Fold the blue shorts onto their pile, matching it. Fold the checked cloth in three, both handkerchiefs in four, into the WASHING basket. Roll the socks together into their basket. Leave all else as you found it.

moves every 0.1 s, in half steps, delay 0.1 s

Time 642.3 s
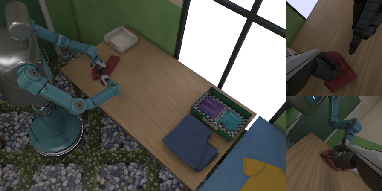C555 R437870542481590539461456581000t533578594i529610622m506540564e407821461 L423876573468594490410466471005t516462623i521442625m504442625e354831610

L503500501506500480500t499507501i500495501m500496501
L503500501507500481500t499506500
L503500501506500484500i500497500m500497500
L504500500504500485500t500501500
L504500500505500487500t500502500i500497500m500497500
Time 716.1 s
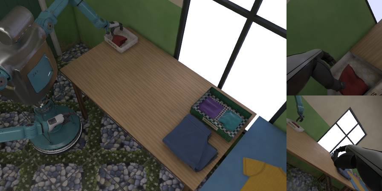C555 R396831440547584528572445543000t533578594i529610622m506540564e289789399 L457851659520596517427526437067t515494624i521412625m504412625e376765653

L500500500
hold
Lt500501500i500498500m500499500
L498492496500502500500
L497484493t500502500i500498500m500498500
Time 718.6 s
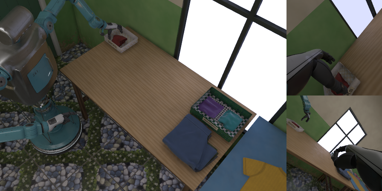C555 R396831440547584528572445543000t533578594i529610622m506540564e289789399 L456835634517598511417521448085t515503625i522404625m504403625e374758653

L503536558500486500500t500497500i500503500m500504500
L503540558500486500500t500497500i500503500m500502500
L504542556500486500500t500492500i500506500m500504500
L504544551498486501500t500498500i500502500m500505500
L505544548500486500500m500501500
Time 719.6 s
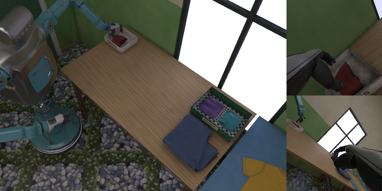C555 R396831440547584528572445543000t533578594i529610622m506540564e289789399 L458858659514598514432520429068t515494625i521412625m504411625e378772653

L503532521500492500500t500495500i500505501m500502500
L504524514502494499500t500501499i500501500m500501500
L503514505t500501500i500499500
Li500499500
Lt500501500
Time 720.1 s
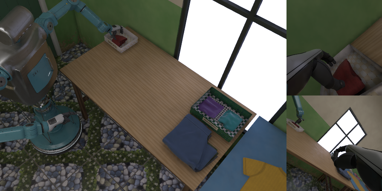C555 R396831440547584528572445543000t533578594i529610622m506540564e289789399 L459863663513598516436521426064t515492625i521414625m504414625e379778652

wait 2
L501504502
L501510502t500499500
L501518502498498501500m500501500
L503524501i500499500m501500500
L503528501i500501500m500501500
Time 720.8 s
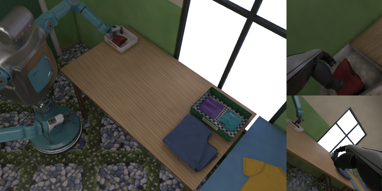C555 R396831440547584528572445543000t533578594i529610622m506540564e289789399 L459866663513598515436520426063t515492624i521414626m504414625e380781652

L501528502498500501500i500499500
L501528502498498501500i500501500
L501526502
L501520502
L501514502
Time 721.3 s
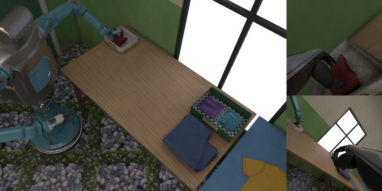C555 R396831440547584528572445543000t533578594i529610622m506540564e289789399 L459873663512598514437519425062t515492624i521415626m504415625e381787651

L501508502
hold
hold
hold
L501502502498500501500t500499500
L503502503497500503500t500491500i500505500m500503500
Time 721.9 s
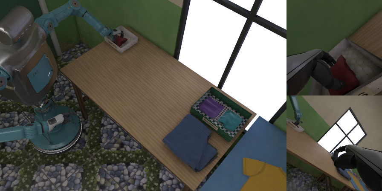C555 R396831440547584528572445543000t533578594i529610622m506540564e289789399 L459875664512598514437519425062t515491624i521415626m504415625e381788650

L504502505t501483498i500511499m500506499
L504502505498500501500t501478497i500514499m500508499
L503504503498500501500t501480496i500514498m500509499
L503502503497500503500t501485497i500511498m500509499
L503502505t500494499i500507499m500508499
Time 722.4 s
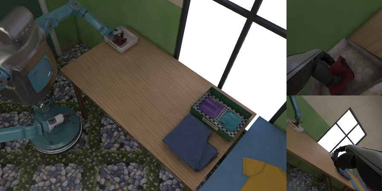C555 R396831440547584528572445543000t533578594i529610622m506540564e289789399 L460875664511599512436516425031t516471622i521428625m504423624e381788650

L503502505498500501500t500499501i500503500m500505500
L504502505496500502500t500503502i500500501m500501501
L504500505t499507502i500498501
L503500505497500503500t499509502i500496501m500499501
L503500503495500504500t499507501i500499500m500501500
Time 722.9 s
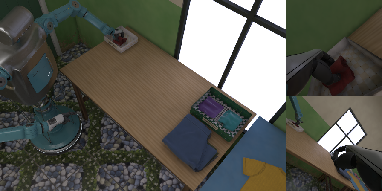C555 R396831440547584528572445543000t533578594i529610622m506540564e289789399 L461876665509599510436513424026t516471623i521431625m504429625e382789650

L503500503494500505500t500505501
L503500503495500504500t500499500i500502500m500502500
L503500503495500504500t501495499m500501500
L504500505495500504500t501487497i499506499m500503499
L504500505495500504500t502480495i499511497m500505498
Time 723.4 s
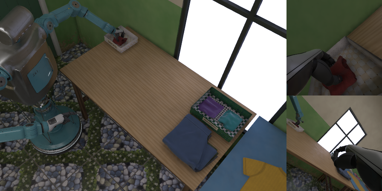C555 R396831440547584528572445543000t533578594i529610622m506540564e289789399 L462875666504600505436507424031t515476624i521430625m504430625e382789649

L503498503495500503500t501481495i499512497m500506499
L502498504500500500500t501485496m500505499
L502498504503500497500t501487496i500509498m500505499
L501498502505500496500t502486496i500510498m500505499
L501496502506500495500
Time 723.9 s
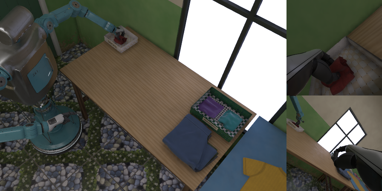C555 R396831440547584528572445543000t533578594i529610622m506540564e289789399 L462875667504600504436506424015t515465623i521436624m504434624e382789649

L501496502506500495500t502485495i500511497m500505499
L501498502505500496500i500512497m501506499
L501498502503500497500t501485495
L500498500504500498500i499512496
L500496500t501483494i499512496m500506498
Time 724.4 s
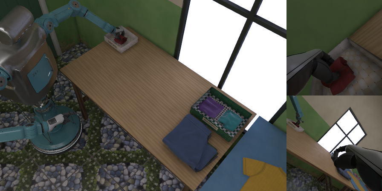C555 R396831440547584528572445543000t533578594i529610622m506540564e289789399 L463874668508599508436511424014t516465623i521436625m504436625e382789649

hold
hold
Li499512496
L500498500
hold
hold
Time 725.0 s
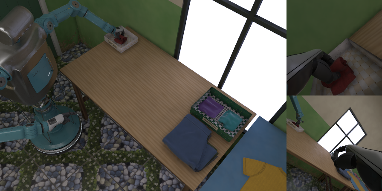C555 R396831440547584528572445543000t533578594i529610622m506540564e289789399 L463873668508599509436512424014t516465623i520437625m504437625e382789650

hold
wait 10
L500494500496500502500
L499486498494500505500
L499478498491500509500
L498478496486500513500
